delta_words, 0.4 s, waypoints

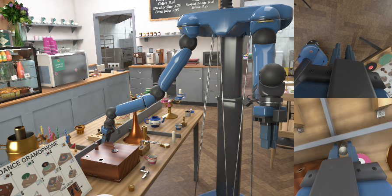R -311 642 1510, -30 94 16, 48 0 88, 27. L 376 342 729, -8 98 -19, -93 -14 -34, 18. Base. Camera 709, -1 23 97, 100 5 0

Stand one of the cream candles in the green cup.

R up 8 close 8 L left 9 away 4 cw 1 B500500500
